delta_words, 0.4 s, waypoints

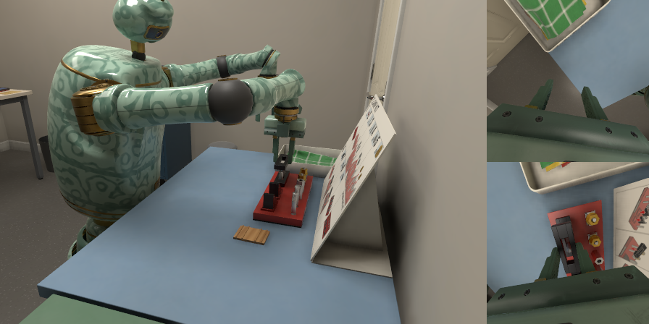R 122 337 919, 0 100 0, 96 0 -28, 32. L 88 286 1219, 0 100 -1, -91 0 -41, 55. Base. Camera 430, 1 36 93, 100 -2 0

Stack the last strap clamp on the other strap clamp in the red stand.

R down 7 away 2 tipaway 0 close 32 L right 0 B500500500
